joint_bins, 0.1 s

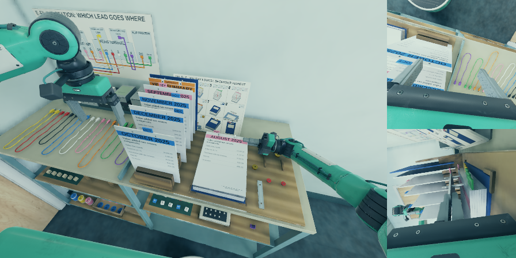R joints 53 34 -76 52 -11 67 -28, 694 -158 76, 10 99 -2, 3 -2 -100, 4. L joints 115 69 -94 124 109 -101 57, 435 324 379, 0 0 -100, 0 100 0, 110. Torso joints 705. Base. Camera 136 13 679, 70 11 -70, 16 -99 0

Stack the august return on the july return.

128 128 128 128 127 128 128 85 128 128 128 128 128 128 128 255 128 128 128 128
